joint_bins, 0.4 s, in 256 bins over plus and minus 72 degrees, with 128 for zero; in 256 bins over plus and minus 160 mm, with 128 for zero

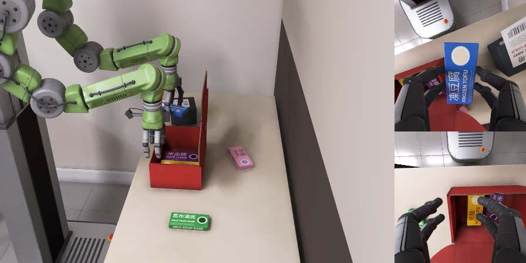R joints -15 -26 59 71 132 131 58, 420 -108 147, 0 0 -100, 0 100 0, 66, tips 18 -41 146, 18 41 146, -18 41 146, -18 -41 146. L joints -4 -20 47 80 52 -137 -56, 433 173 149, 1 0 -100, 36 93 1, 52, tips 18 34 146, 18 -34 146, -18 -34 146, -18 34 146. Torso joints 825. Base. Camera 662 -1281 929, -7 85 -52, 100 8 0

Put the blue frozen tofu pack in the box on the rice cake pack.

128 128 128 128 128 128 128 134 128 128 128 128 128 128 128 128 128 128 128 128 128 128 128 128 128 128 128 76 128 128 128 128 128 128 128 128 128 128 128 128 128 118 120 128
